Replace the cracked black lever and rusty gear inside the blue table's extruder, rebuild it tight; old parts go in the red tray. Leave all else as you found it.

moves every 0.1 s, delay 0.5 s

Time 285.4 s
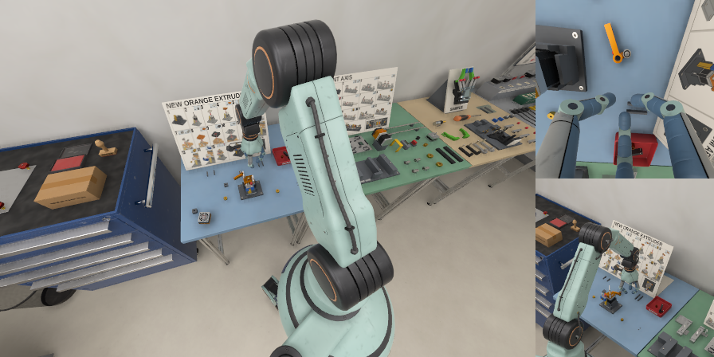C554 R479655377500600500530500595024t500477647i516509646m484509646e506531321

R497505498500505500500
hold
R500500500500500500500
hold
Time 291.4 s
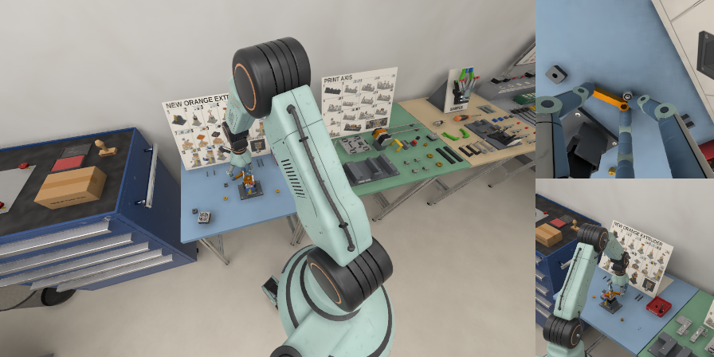C554 R470665371500600500579500561038t500446647i511507648m489508647e500536323

R500492500
R500497500
hold
R500500500
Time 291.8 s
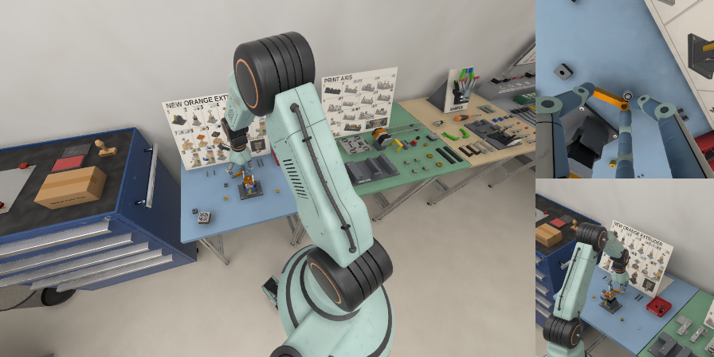C554 R470659371500600500579500561038t500447647i511507648m489507647e501533321

R500500500500498500500
R500495500500491500500
R500489500500483500500
R500484500500475500500
R500481500500470500500
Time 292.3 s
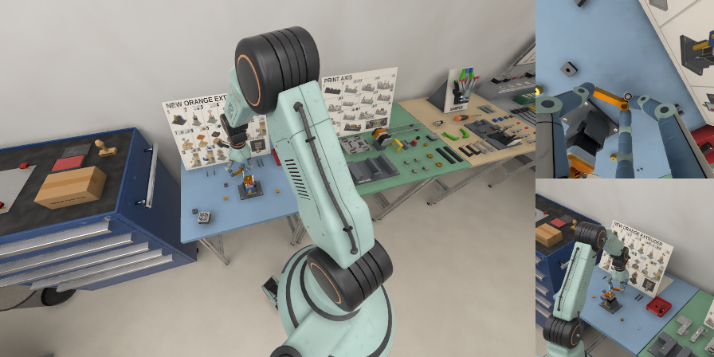C554 R470658371500600500579500561038t500447647i511507648m489507647e502532320

R500480500500468500500
R500480500500467500500
R500480500500467499500
R500480500500467499500
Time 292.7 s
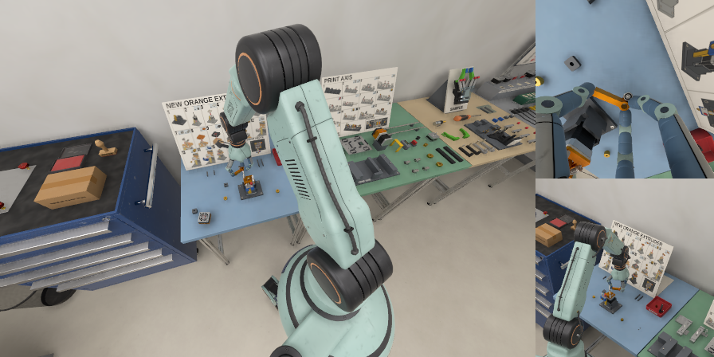C554 R470655371500600500567500575038t500447647i511507648m489507647e503530318

R500480499500467500500
R500480500500467500500
R501481500500467499500
R501481499499467499500
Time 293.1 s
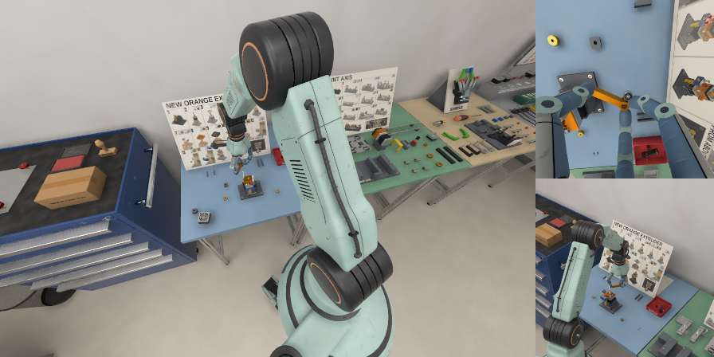C554 R470646372500600500523500597038t500447647i511508648m489507647e505526314

R500483496499467500500
R501486493500466500500
R502491489500466499500
R503494485500466499500
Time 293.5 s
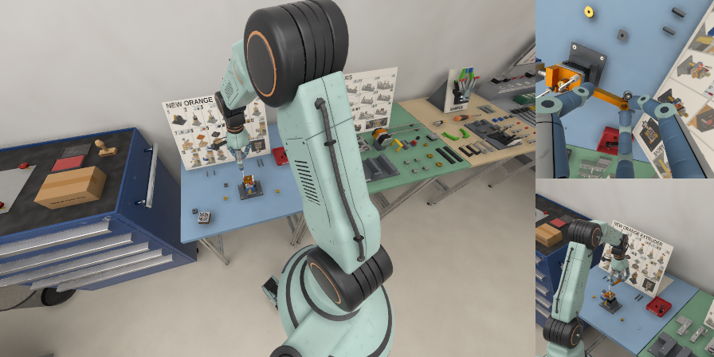C554 R470636371500600500467500594038t500447647i511508648m489507647e507522310

R503497482500467500500
R504499481500467500500
R504500481499467500500
R504500481499468499500
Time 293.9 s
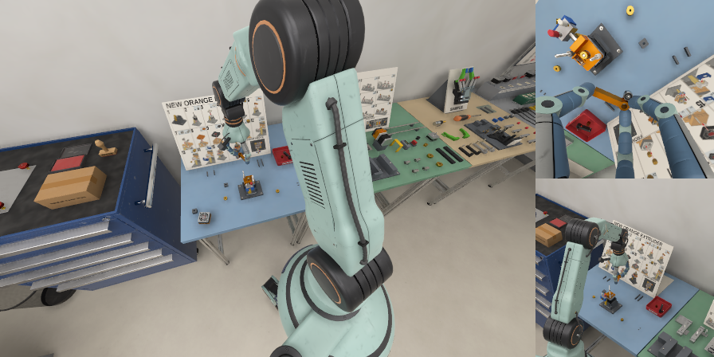C554 R470630368500600500425500566038t500447647i511508648m489507647e509519306

R504500481500468499500
R503500482500470500500
R502502486500477500500
R502504491499486500500
